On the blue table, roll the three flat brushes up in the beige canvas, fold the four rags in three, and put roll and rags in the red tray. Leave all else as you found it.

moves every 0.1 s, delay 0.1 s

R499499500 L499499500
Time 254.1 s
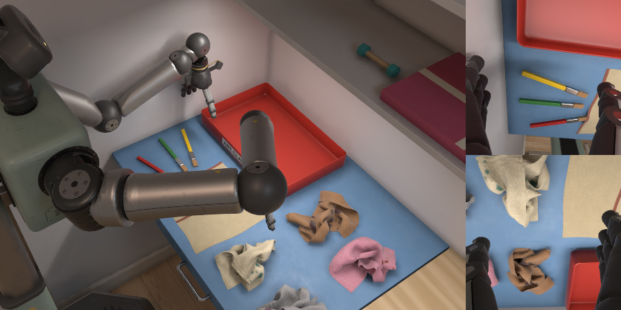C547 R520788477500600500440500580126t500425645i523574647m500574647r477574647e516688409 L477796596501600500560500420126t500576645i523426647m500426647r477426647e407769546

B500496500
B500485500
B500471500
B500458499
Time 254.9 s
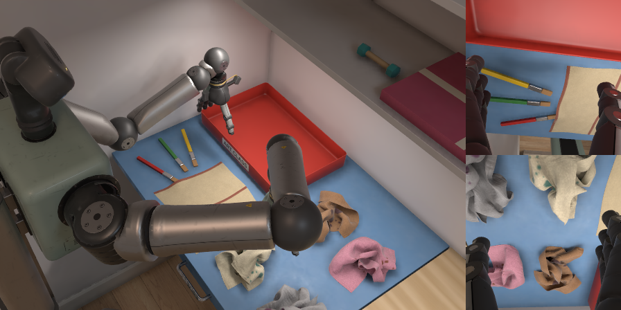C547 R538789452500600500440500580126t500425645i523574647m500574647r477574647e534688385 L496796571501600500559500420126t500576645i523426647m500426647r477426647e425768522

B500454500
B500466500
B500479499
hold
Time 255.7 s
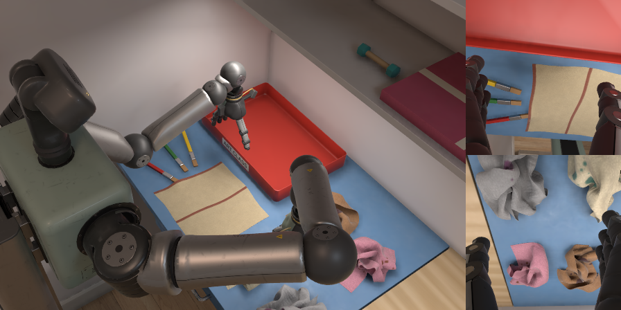C547 R547788440501600500440501580126t500425645i523574647m500574647r477574647e543688372 L505797560501600500559499420126t500576645i523426647m500426647r477426647e434768510

hold
hold
hold
hold
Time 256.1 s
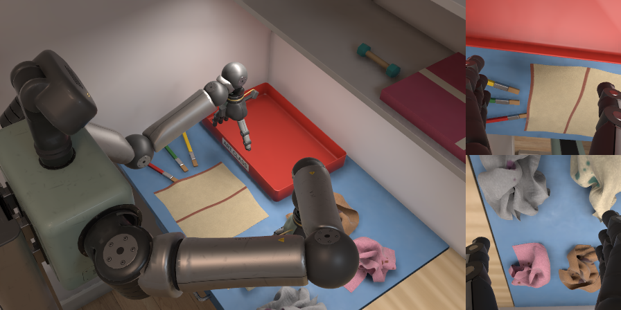C547 R548789439500600500440500580126t500425645i523574647m500574647r477574647e543688372 L506796558501600500559500419126t500576645i523426647m500426647r477426647e435768509

hold
L493500499500503500500t500497500i500503500m500503500r500503500
L488502497500507500500t500494500i500506500m500506500r500506500
L486503497500508500500t500491500i500509500m500509500r500509500
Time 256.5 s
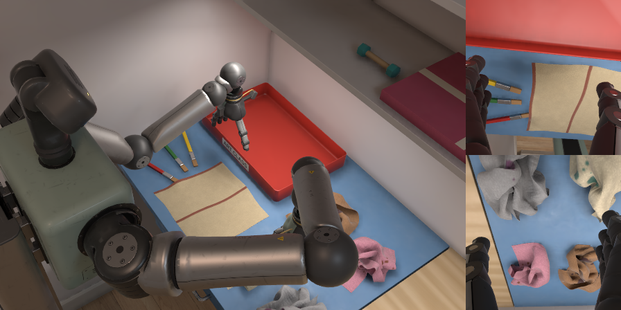C547 R547789440500600500440500580126t500425645i523574647m500574647r477574647e543688372 L503797558501600500555500417125t500573645i523429647m500429647r477429647e433770508

L490502498500505500500t500490500i500510500m500510500r500510500
Lt500490500i500510500m500510500r500510500
Lt500492500i500510500m500510500r500510500
L499500500t500494500i500510500m500510500r500510500
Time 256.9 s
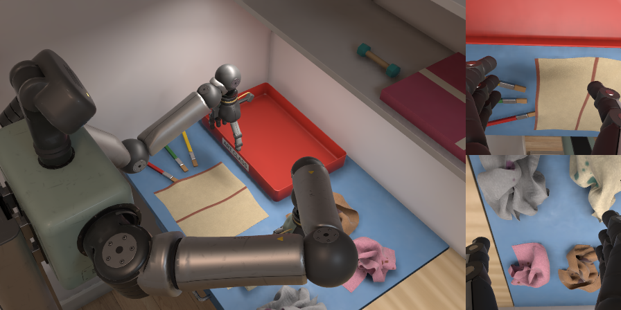C547 R547788440500600500440500580126t500425645i523574647m500574647r477574647e543688372 L501798558501600500552500414101t500561646i523442647m500442647r477442647e432771508

Lt500494500i500511500m500511500r500511500
Lt500493500i500511500m500511500r500511500
Lt500492499i500511500m500511500r500511500
L498499500500500499500t500492499i500511500m500511500r500511500
